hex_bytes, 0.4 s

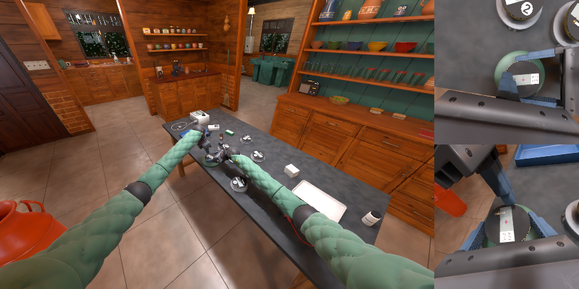R -45 713 806, -73 53 44, 52 0 85, 90. L -72 687 840, 23 96 18, 61 0 -79, 0. Camera 756, 0 59 80, 100 0 0

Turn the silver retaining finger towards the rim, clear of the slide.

8047FB7FB7EC7E880E3FD7EF80081A800800800FF1
